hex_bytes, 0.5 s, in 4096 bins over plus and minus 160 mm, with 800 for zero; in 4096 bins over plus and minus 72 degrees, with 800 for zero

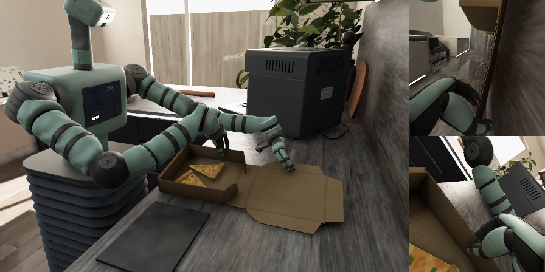R 60 380 876, 23 97 11, 37 -19 91, 0, tips 13 35 105, 17 45 105, 4 45 106. L 269 407 804, 45 68 -58, 35 46 82, 36, tips 13 -15 104, 18 -63 105, 4 -64 105. Base. Camera 456, 0 34 94, 100 1 0

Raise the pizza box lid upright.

800800800800800800FFF8008008008008008008008008007DD7BF7C76667F494B902800800800800800800800800800800800800
